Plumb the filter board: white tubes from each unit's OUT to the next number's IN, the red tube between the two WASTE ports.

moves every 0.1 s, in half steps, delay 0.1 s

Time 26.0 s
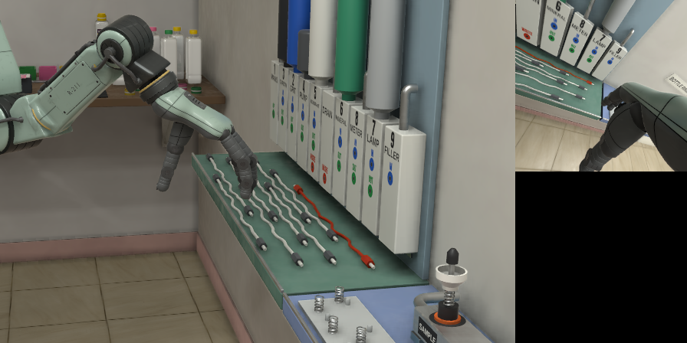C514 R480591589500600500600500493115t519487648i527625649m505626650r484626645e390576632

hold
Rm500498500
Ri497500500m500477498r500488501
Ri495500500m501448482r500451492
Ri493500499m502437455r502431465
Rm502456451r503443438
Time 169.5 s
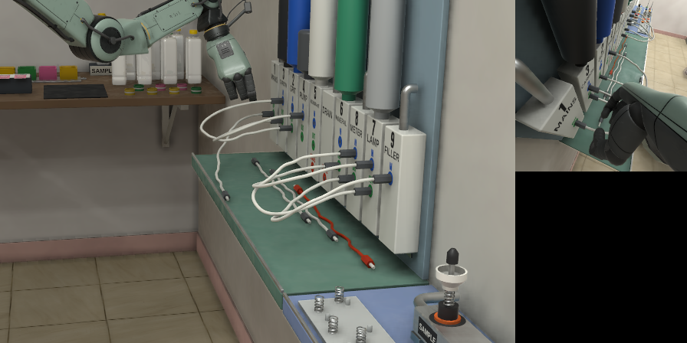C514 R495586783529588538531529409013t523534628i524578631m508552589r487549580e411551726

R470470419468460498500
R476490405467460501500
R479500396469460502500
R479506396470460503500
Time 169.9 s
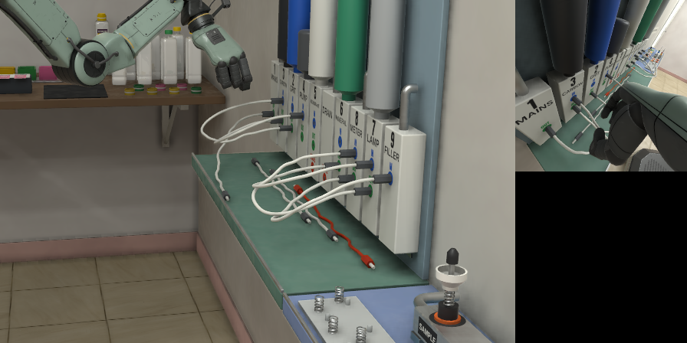C514 R488582760519596522561506421013t523534628i524578631m508552589r487549580e404563715

R476510396469462505500
R476514396467462506500
R479518399469462508500
R482524399469462508500
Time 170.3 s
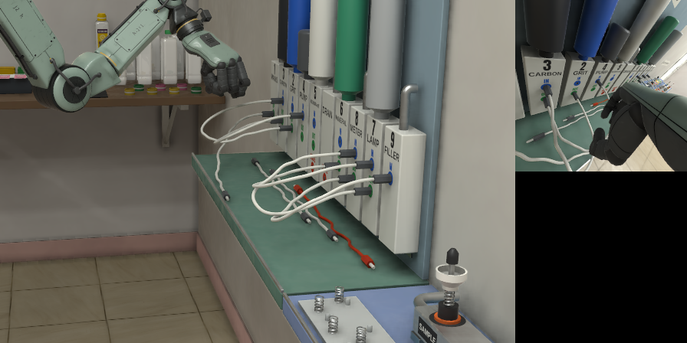C514 R484585740511599506579495439013t523534628i524578631m508552589r487549580e396574701

R483532400467462509500
R487540405467460512500
R493550411467460512500
R499562418469460510500
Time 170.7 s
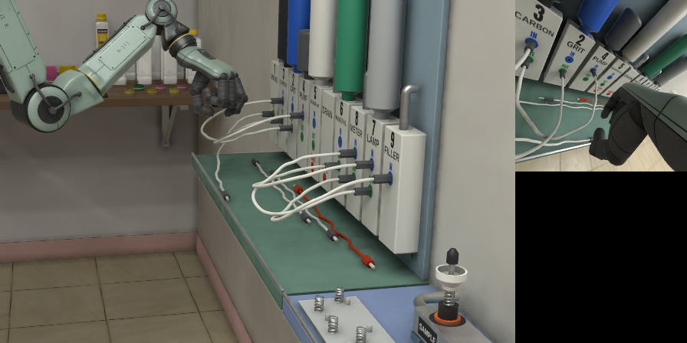C514 R481594717505599484594490468013t523534628i524578631m508552589r487549580e387581687

R505572427470460512500
R509580439470458512500
R511584454470458512500
R508574471473462509500
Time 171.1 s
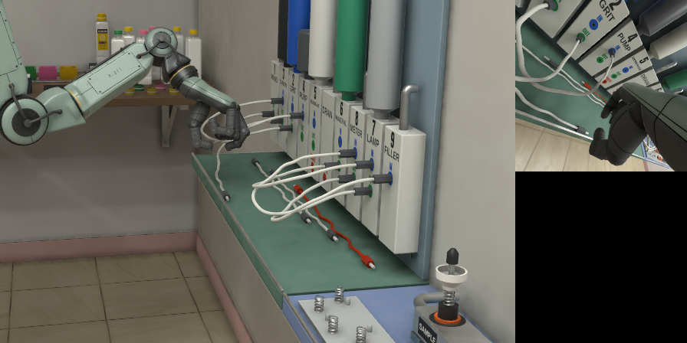C514 R482610703504593463600496501013t523534628i524578631m508552589r487549580e380584678

R505554487477468505500
R501536499486478502500
R500520503
R500508503
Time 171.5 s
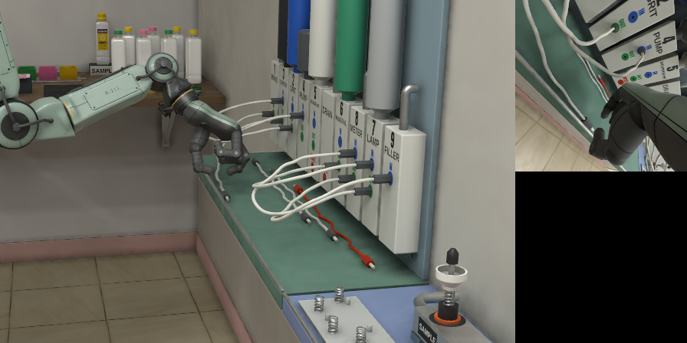C514 R483619701508588453598500518013t523534628i524578631m508552589r487549580e377585677

hold
hold
R500508503
R498516507
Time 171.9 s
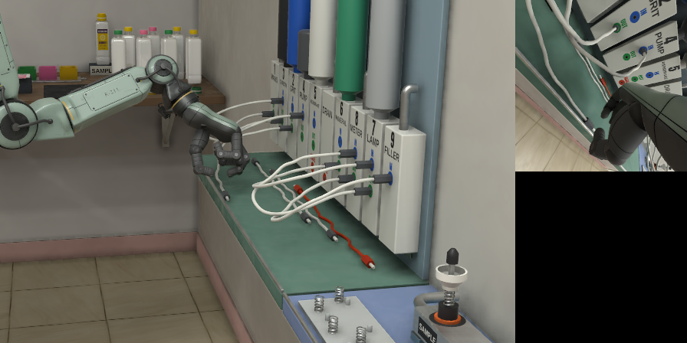C514 R483620701508588454598500518013t523534628i524578631m508552589r487549580e377585676

R497528511500498500500
R497536514
R498536510
R500530506
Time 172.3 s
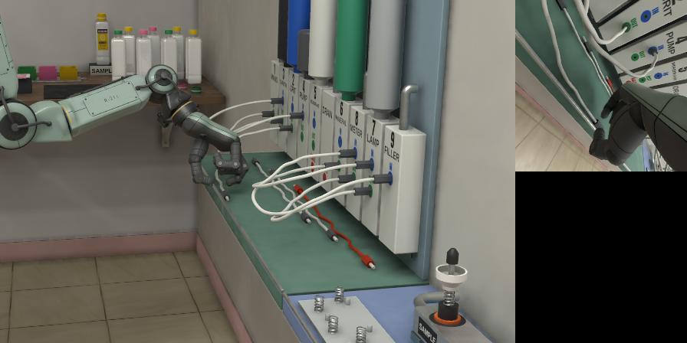C514 R483628704508588453598500518013t523534628i524578631m508552589r487549580e376585677

R500520503
R499512501
R500504500
hold
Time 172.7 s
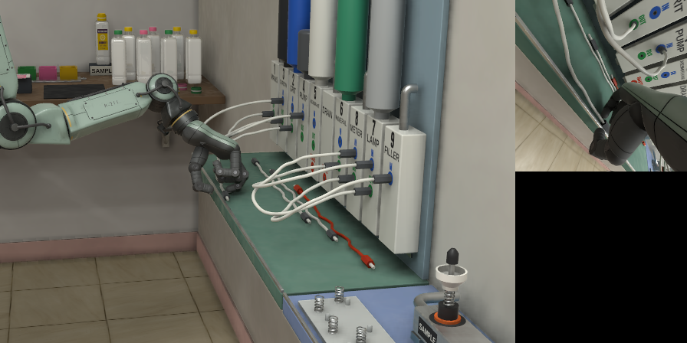C514 R483630704509588454598500518013t523534628i524578631m508552589r487549580e376585676

hold
R503502500t500501500i500498500
R504504502t499505500i500495500
R504504502
R506502500t500504500i501495500
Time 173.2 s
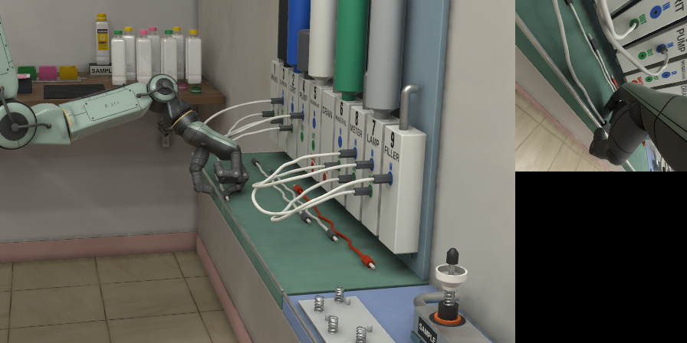C514 R483630704509588454598500518008t522536629i524575631m508552589r487549580e376585677

R506502500i500495500
R504502502i500495500
Rt500497500i500495500
Ri500495500
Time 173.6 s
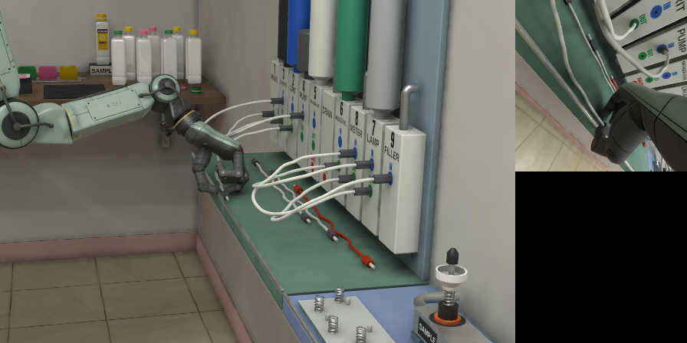C514 R484630704509588454598500518004t522538629i524569630m508552589r487549580e377585677

Ri500496500
Ri500496500
Ri500496500
R499502499i500496500
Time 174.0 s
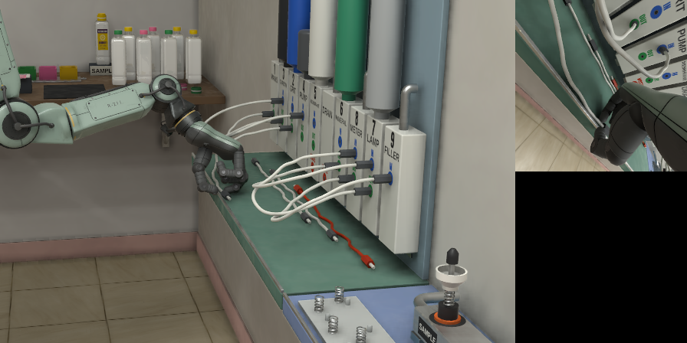C514 R485630704509588454598500518004t522536629i525565630m508552589r487549580e377585677

R499500499i500496500
R497498497i500496499
R494498497i500498500
R494496497t500503499i500497498r500500499
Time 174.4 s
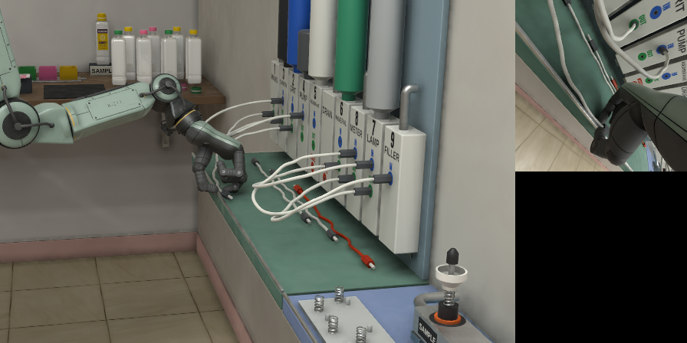C514 R485630704509588454598500519003t522536629i525564631m508552589r487549580e377585677

R494498497t501506498i501495497m500500497r500500496
R494500497t500502500i500499499m500500501r500499500
Rt500504501i500501501m500500501r500500501
Rt500505501r500500502
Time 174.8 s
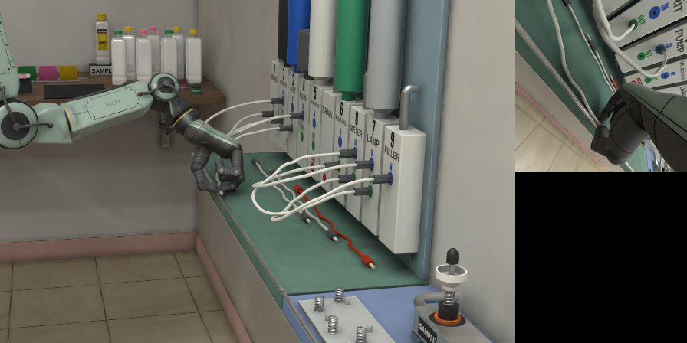C514 R484629704509588454598500518000t522540628i525562630m508552589r487548579e376585677

R500494500t500506501
R500488500t500506500
R504482502t500506500
R507478502t500507499
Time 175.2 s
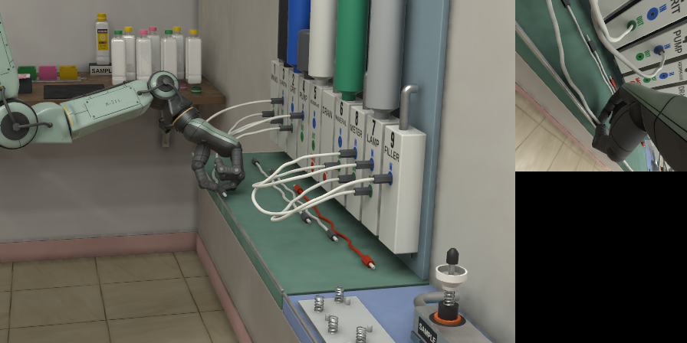C514 R484628704509588454598500518000t522544630i525564631m508552589r487548580e377585677

R506484500t500504498i500496498
Rt501506496i501493496m500500497r500501497
Rt501509494i502490494m500500496r500500496
Rm500500496
